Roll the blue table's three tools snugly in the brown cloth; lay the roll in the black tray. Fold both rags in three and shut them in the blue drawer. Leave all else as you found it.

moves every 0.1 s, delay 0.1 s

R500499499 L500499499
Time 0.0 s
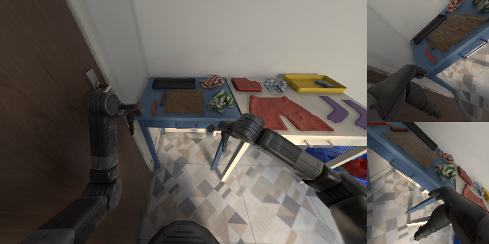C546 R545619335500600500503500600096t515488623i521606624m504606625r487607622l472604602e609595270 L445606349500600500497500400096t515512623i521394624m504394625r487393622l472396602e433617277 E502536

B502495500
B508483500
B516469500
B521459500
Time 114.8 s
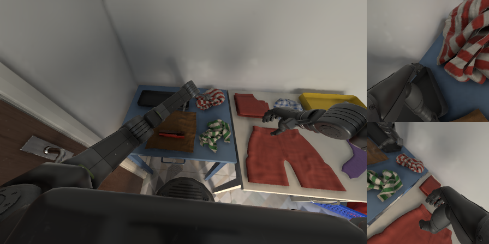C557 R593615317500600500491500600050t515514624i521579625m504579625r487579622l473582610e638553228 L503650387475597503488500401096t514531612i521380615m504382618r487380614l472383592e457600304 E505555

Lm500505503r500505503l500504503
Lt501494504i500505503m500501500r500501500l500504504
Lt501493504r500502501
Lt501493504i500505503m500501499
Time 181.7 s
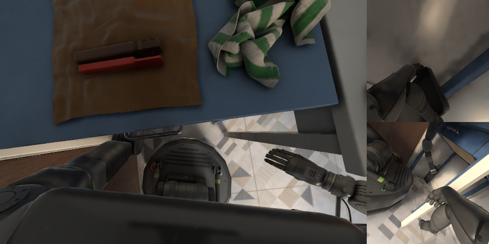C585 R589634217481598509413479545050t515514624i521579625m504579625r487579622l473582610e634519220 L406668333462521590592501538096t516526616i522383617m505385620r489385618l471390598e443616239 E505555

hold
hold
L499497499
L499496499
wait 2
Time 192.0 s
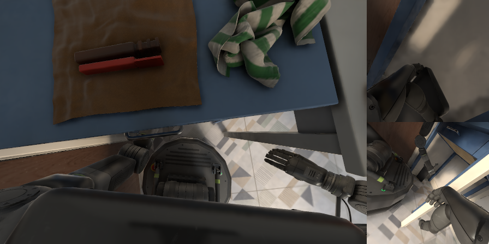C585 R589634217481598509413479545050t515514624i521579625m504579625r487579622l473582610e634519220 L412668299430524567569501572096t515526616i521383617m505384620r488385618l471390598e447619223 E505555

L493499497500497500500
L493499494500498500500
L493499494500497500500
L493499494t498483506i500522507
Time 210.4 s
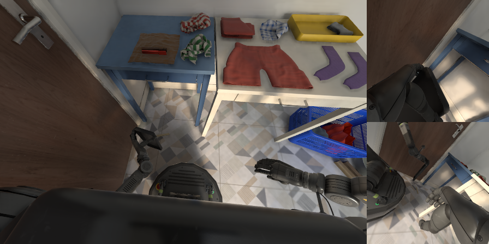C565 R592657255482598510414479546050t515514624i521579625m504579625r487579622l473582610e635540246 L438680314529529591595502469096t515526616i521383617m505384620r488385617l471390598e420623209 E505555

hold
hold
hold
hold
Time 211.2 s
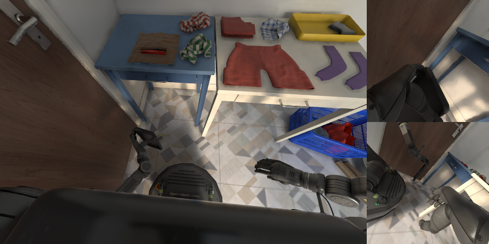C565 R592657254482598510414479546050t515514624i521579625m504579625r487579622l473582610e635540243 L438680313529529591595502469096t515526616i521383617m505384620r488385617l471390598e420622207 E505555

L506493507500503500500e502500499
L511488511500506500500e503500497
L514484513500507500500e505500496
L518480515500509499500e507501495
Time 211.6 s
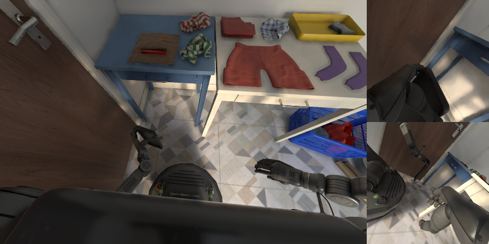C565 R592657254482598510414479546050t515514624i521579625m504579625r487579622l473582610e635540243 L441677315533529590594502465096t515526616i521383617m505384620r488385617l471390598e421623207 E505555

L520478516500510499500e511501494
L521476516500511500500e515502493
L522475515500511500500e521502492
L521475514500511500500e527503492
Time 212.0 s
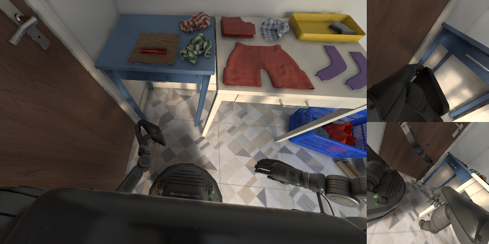C565 R592657254482598510414479546050t515514624i521579625m504579625r487579622l473582610e635540243 L449669321544529585588501453096t515526616i521383617m505384620r488385617l471390598e425623205 E505555

L520477513500511500500e535503493
L518478512501510500500e542503494
L519477511501510500500e547502497
L519477510500511500500e545501501
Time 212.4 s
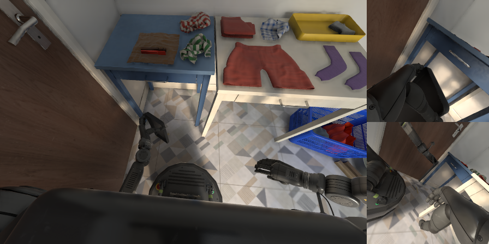C565 R591657254482598510414479546050t515514624i521579625m504579625r487579622l473582610e635540243 L457660326556529577581502441096t515526616i521383617m505384620r488385617l471390598e438624202 E505555

L521475510500512500500e533501505
L522475510499513500500e513502508
L524473510500514500500e491504510
L524470510500515500500e475506514
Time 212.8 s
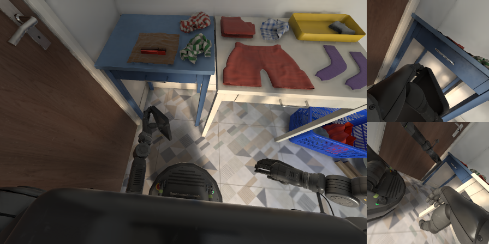C565 R591657254482598510414479546050t515514624i521579625m504579625r487579622l473582610e634540243 L466651329568529567570502429096t515526616i521383617m505384620r488385617l471390598e451625203 E505555

L523470510500514499500e464506517
L521471509500513499500e458505521
L517473510500511500500e456503525
L511476510500508500500e458501526
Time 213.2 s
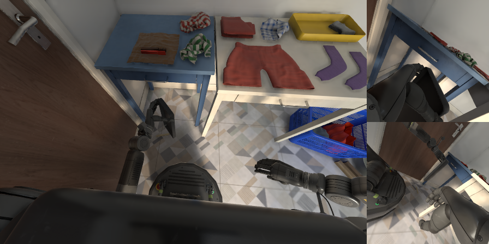C565 R591657254482598510414479546050t515514624i521579625m504579625r487579622l473582610e634540243 L476640333579529553555501417096t515526616i521383617m505384620r488385617l471390598e439627210 E505555

L505475512e462499527
L497475514e470498524
L488473516500496499500e481498521
L479473517500491499500e490499515
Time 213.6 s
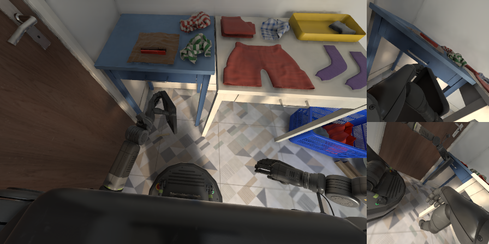C565 R591657254482598510414479546050t515514624i521579625m504579625r487579622l473582610e635539243 L479630337583530548549502413096t515526616i521383617m505384620r488385617l471390598e424627219 E505555

L474473516500486500500e497500510
L471474514500485500500e501501507
L471476511500485500500e503501506
L473479508500487499500e503501505
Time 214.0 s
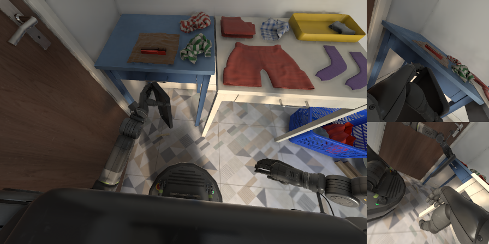C565 R591657254482598510414479546050t515514624i521579625m504579625r487579622l473582610e635540243 L470620343574530560562502422096t515526616i521383617m505384620r488385617l471390598e422627224 E505555

L478482505500489499500e502501504
L483486503500491500500e501501503
L489491502500494500500e501501502
L494495501e501500501
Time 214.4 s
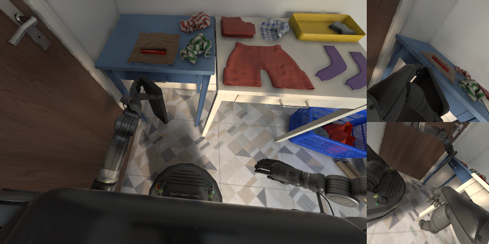C565 R592657254482598510414479546050t515514624i521579625m504579625r487579622l473582610e635540243 L460613346564529571574501432096t515526616i521383617m505384620r488385617l471390598e422627226 E505555

Le501500500
hold
hold
hold
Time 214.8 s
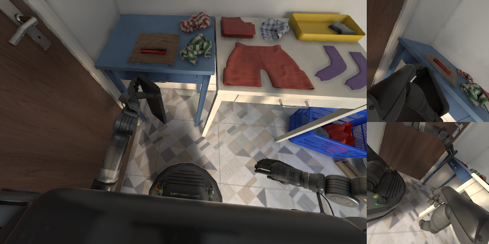C565 R592657254482598510414479546050t515514624i521579625m504579625r487579622l473582610e635540243 L459612347563529572575501434096t515526616i521383617m505384620r488385617l471390598e423627226 E505555

hold
hold
L499500500
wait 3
R500501497499502499500 L500486502500499500500
R501504494498505497500 L501472504e498500518
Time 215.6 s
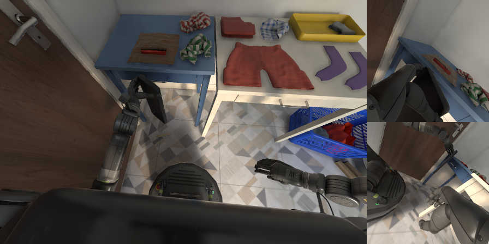C565 R591657254482598510414479546050t515514624i521579625m504579625r487579622l473582610e635540243 L459613347563529572575501434096t515526616i521383617m505384620r488385617l471390598e423627226 E505555

R501505491498507496500 L502462506e497500526
R501505491498507496500 L502463506500499500500e497499528
R501505491497506497500 L502463506e501499530
R501506492497506497500 L502463506500499500500e502498531
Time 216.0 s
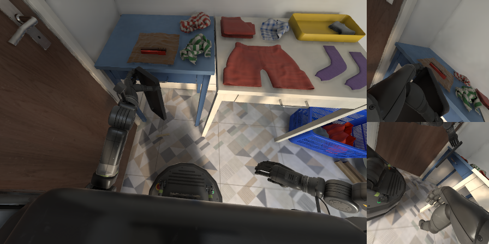C565 R592659251486599509417484553050t515514624i521579625m504579625r487579622l473582610e636541239 L460601349562529573576501435096t515526616i521383617m505384620r488385617l471390598e422627235 E505555

R501506492497506496500 L502463506500499500500e503497533
R501505492498506496500 L502463506e504496534
R501505492498506496500 L501462506500499500500e505494536
R501505491498506496500 L501463506e506493537
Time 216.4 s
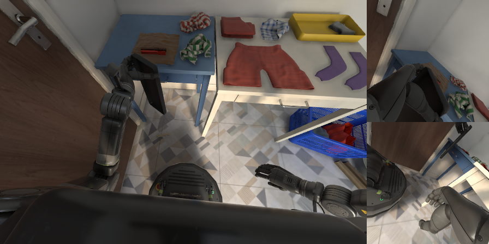C565 R593662248492599506421490560050t515514624i521579625m504579625r487579622l473582610e637542234 L461587351561529574577501436096t515526616i521383617m505384620r488385617l471390598e423626247 E505555

R501505492498507496500 L502463506501499500500e507491538
R502506491497507497500 L502463506e508489539
R501507491497507497500 L502463505500499500500e509486539
R501508490498507498500 L501462503500498500500e510483539
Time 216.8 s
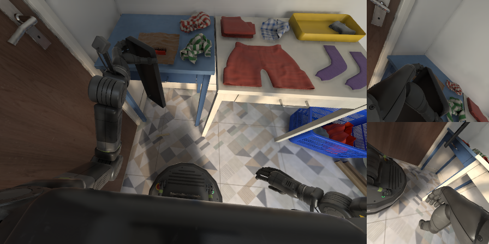C565 R594664244497600503426495567050t515514624i521579625m504579625r487579622l473582610e637543229 L462572353560529575578501437096t515526616i521383617m505385620r488385617l471390598e426622262 E505555

R501509490498507498500 L501462503e510481538
R501509490498507498500 L500462503500498500500e510479537
R501509490498507498500 L500462503e510476537
R500509490498507498500 L501461503500499500500e510474537
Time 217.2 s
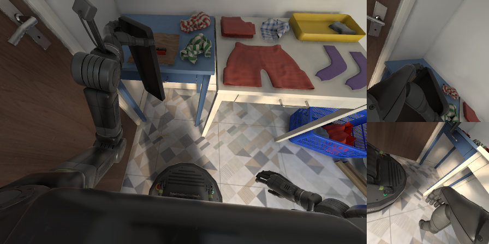C565 R595668240500600500433500574050t515514624i521579625m504579625r487579622l473582610e638547224 L463558355558529576579501439096t515526616i521383617m505385620r488385617l471390598e430615277 E505555

R501509490497507497500 L501462503500499500500e510473535
R501509490497507497500 L501462503500498500500e508470534
R501509490498507498500 L501462503e502466532
R501509490498507498500 L501463505e494464529
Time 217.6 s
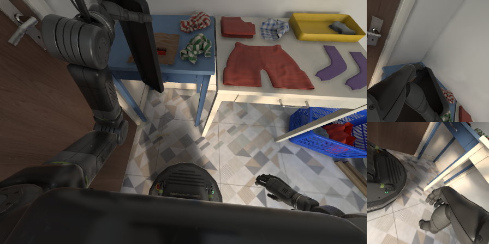C565 R595672236503600496440505580050t515514624i521579625m504579625r487579622l473582610e638551219 L463544356557529577580501440096t515526616i521383617m505385620r488385617l471390598e433605290 E505555

R500506491498505498500 L500469514e494469522
R500504493499504499500 L500477524500502500500e498477516
R500503495499503500500 L501482531500503500500e502483512
R500504496499503500500 L501482532501504500500e503483512
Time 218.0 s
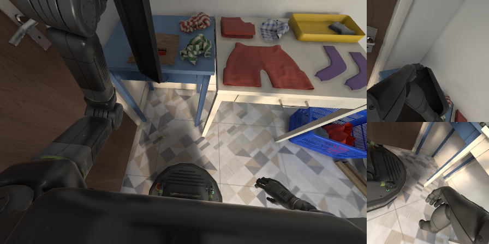C565 R596675233504600494447507584050t515514624i521579625m504579625r487579622l473582610e637554215 L464532362557530577580501440096t515526616i521383617m505385620r488385617l471390598e432593300 E505555

R500503496499502499500 L501481531501503499500e504482511
R500503496500502499500 L500483529500503499500
L500488518
L499494507
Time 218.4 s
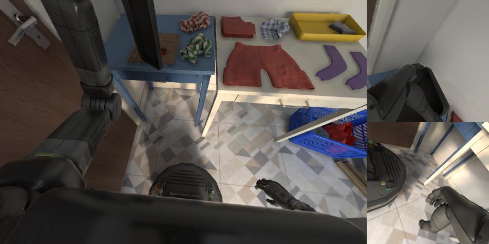C565 R596677231504600493450509586050t515514624i521579625m504579625r487579622l473582610e637555212 L465525374560529574577501436096t515526616i521383617m505385620r488385617l471390598e433585304 E505555

L499498499501500500500
hold
hold
B503501500
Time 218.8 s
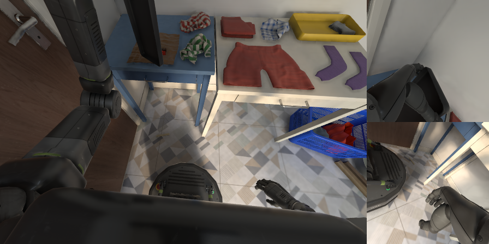C565 R596677231504600493450509586050t515514624i521579625m504579625r487579622l473582610e637555212 L465524376561529574577502436096t515526616i521383617m505385620r488385617l471390598e434584305 E505555

B510504500
R499499500 B522508500
B534512500
B545516499
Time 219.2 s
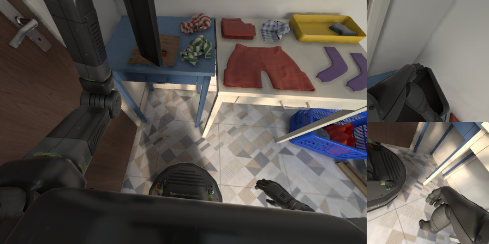C565 R596677232504600493450508586050t515514624i521579625m504579625r487579622l473582610e636556214 L465523376561529574577502436096t515526616i521383617m505385620r488385617l471390598e433585306 E505555

B553519499
B560521499
B564523500
B565524500
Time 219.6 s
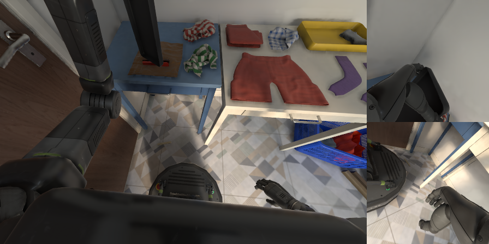C565 R596677231504600493450508586050t515514624i521579625m504579625r487579622l473582610e637555212 L465524376561529574577502436096t515526616i521383617m505385620r488385617l471390598e434585305 E505555

B563523499
B561522499
B556520499
B548517500
